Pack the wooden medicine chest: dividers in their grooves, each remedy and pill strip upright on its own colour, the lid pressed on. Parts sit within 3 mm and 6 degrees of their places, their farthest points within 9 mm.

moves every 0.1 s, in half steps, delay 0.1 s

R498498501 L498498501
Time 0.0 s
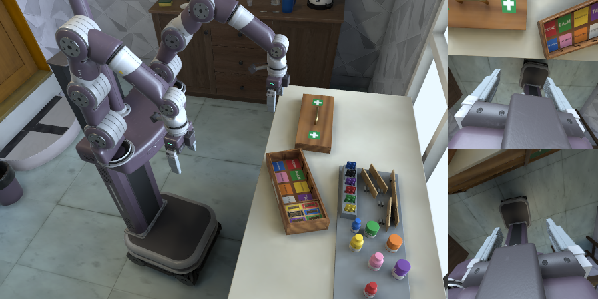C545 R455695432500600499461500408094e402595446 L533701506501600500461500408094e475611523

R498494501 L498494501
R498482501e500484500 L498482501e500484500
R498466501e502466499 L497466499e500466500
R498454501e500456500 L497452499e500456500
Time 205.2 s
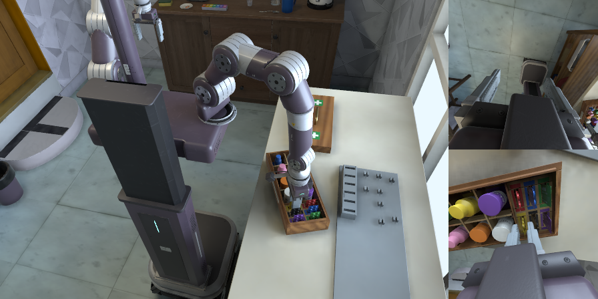C545 R545740418501600499513499401019e529616430 L405677599500600501597500475094e396587540

R508444526500492500500
R516448552502484500500
R525460578502478500500
R529474590500474502500
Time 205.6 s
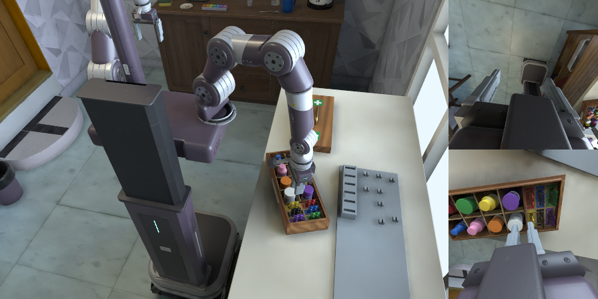C545 R548729429501600500524499403019e528606441 L404677599500600501597500475094e396587540

R531482596500472502500
R531490598502472500500
R531496598502472500500
R531498598502472500500
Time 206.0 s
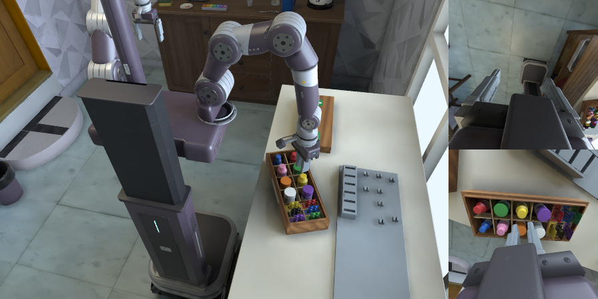C545 R555727451500600499544499410019e533604456 L405677599500600501597500475094e396587540

R533498598502472500500
R533500598502472500500
R533500598504472498500
R531500600504472500500
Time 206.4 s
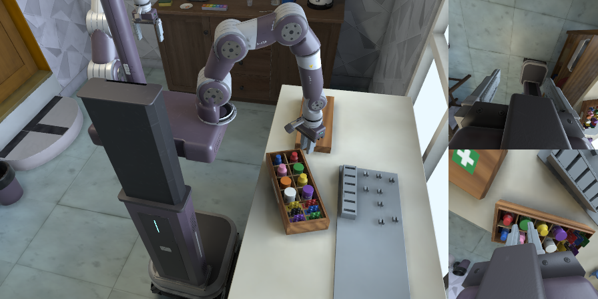C545 R563727472500600499561499421019e536605471 L405677600500600501597500475094e396587540

R531498600502470500500
R531500598502470500500
R533500598502472500500
R533500598502472500500
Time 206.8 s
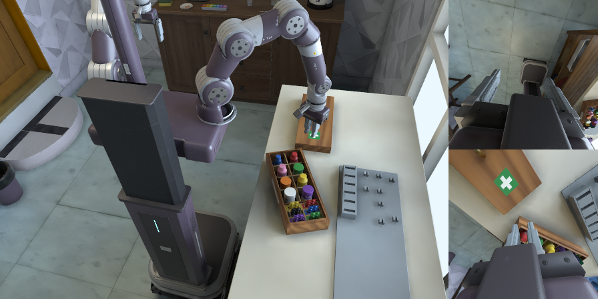C545 R570727494500600499577500436019e538608485 L405677600500600501597500475094e396587540

R533500598504472498500
R533500598504472498500
R533500598502472500500
R531504598502472500500
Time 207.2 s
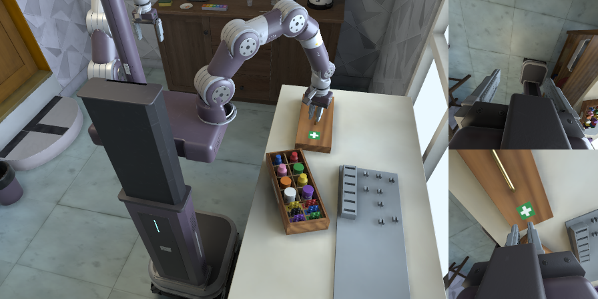C545 R578727516500600499589500454019e539615497 L404677599500600501597500475094e396587540

R531508598502472500500
R529514590502474500500
R525520576502478498500
R516524552502484498500
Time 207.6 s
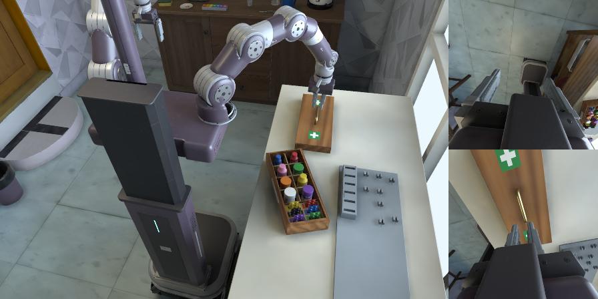C545 R584730535499600499596500471019e541626507 L405677600500600501597500475094e396587540

R508528526
R502522510
R500510502502498498500
hold
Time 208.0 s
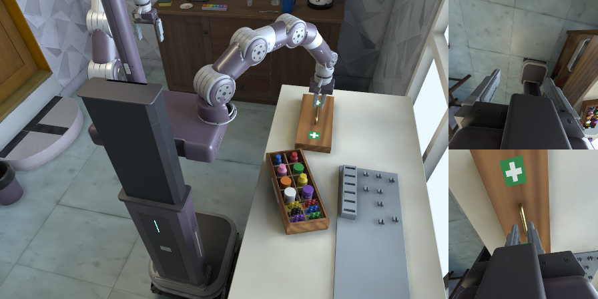C545 R585734539500600500597500475019e542631510 L405677599500600501597500475094e396587540

hold
hold
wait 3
R498496496
hold
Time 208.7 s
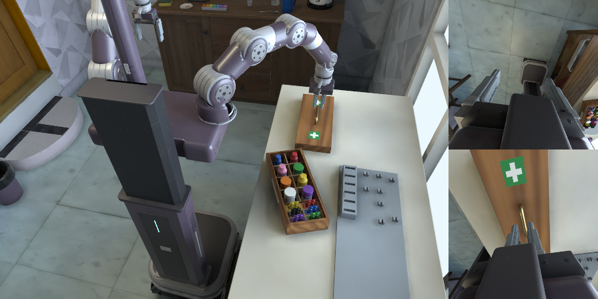C545 R585735539500600500597500475019e542631510 L405677599500600501597500475094e396587540

hold
hold
R496518494500498500517
R494536490
R496540492500498500500
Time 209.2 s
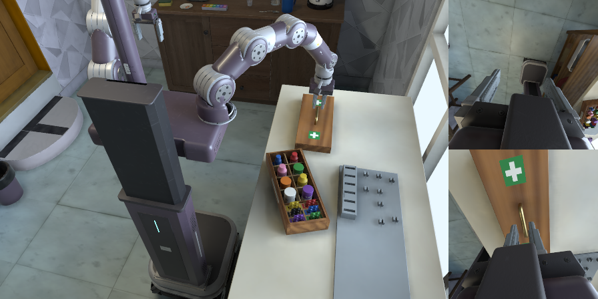C545 R585737538500600500597500476036e543634510 L404677599500600501597500475094e396587540

R498536496
R498530498
R498522498
hold
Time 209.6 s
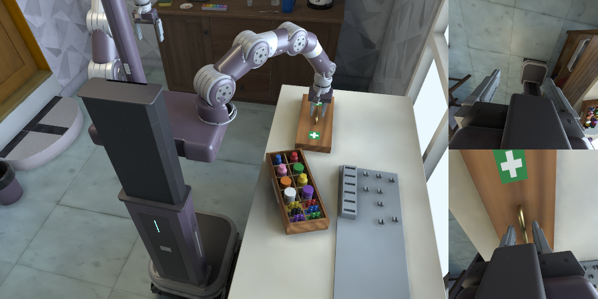C545 R585745538500600500597500477036e544639510 L405677600500600501597500475094e396587540

R496500498
hold
hold
R498498498500500500463
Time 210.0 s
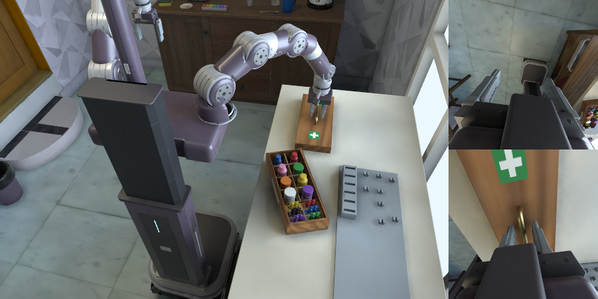C545 R585746538500600500597500477036e544640510 L405677599500600501597500475094e396587540

hold
hold
hold
R498494500
R498476500
